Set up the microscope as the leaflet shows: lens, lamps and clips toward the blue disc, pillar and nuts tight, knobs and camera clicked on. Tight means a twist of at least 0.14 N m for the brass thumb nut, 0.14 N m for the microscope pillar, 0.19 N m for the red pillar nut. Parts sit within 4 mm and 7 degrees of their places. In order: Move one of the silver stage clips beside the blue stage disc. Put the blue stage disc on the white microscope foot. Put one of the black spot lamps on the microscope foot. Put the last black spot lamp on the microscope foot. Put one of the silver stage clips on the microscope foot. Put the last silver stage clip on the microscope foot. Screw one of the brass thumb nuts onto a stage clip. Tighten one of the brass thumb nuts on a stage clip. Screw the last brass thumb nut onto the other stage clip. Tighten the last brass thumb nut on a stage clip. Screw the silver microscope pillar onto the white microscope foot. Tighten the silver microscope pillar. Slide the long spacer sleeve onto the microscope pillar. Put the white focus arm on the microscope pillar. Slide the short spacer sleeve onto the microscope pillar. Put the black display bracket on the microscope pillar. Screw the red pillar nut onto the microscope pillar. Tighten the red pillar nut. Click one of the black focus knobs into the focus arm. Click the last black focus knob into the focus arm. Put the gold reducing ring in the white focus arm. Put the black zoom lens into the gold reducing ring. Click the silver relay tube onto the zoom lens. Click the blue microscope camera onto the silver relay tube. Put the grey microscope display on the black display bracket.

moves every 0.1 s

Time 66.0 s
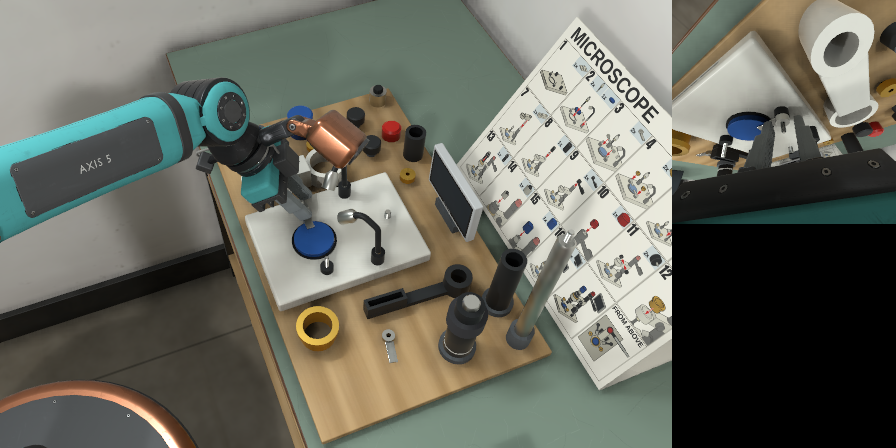C554 R490701404550587500500500600037

R493485492500506500500
R491472482500515501500
R491461469501525503500
R497460457501534504500
R506466448501540505500
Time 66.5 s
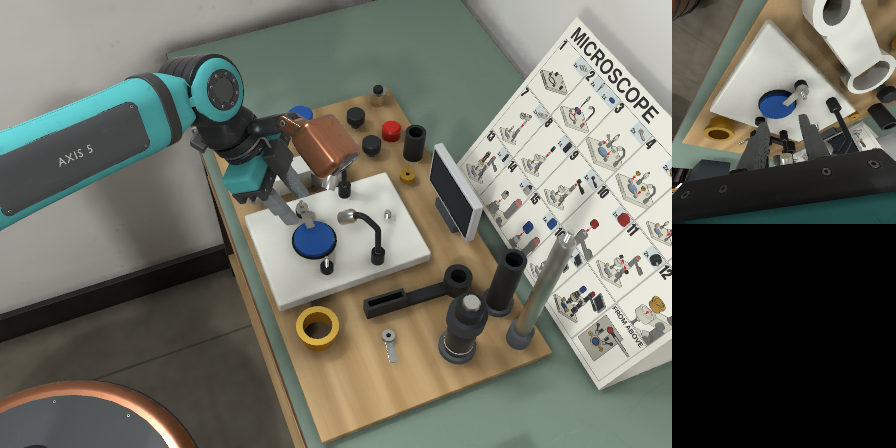C554 R487688393545589487530499595039

R517479445501541504500
R528493446501540504500
R536505448501537504500
R541514452501535503500
R542521455502535503500
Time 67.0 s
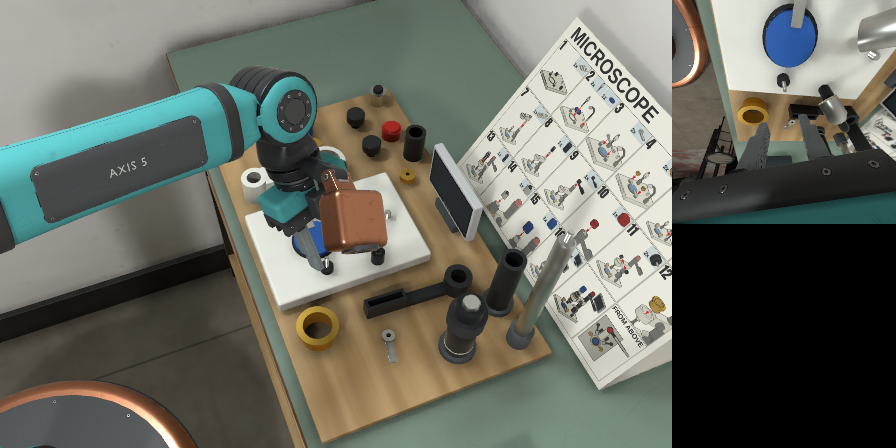C554 R501688372526591469577499564039

R541525458502538502500
R539528462503541502500
R535530467503542502500
R529527474503538501500
R521522482502530501500
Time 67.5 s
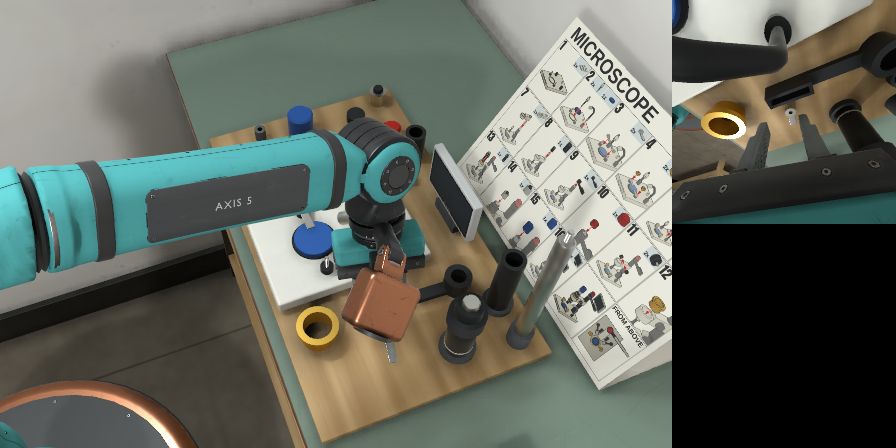C554 R516699358505594465599500515039

R512513489501519500500
R506506494500510500500
hold
hold
R499499500
